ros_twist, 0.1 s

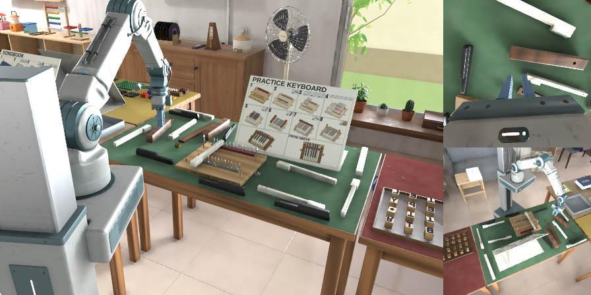R 650 -69 865, -1 0 -100, 100 5 -1, 20. Base. Camera -738 -412 1431, 90 6 -43, 8 -100 2

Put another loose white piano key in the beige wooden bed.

twist: {linear: {x: 0.141, y: 0.201, z: -0.011}, angular: {x: -0.03, y: 0.03, z: 1.88}}
gripper: {position: 0.020}
cmd_vel: {linear: {x: 0.000, y: 0.000}, angular: {z: 0.00}}
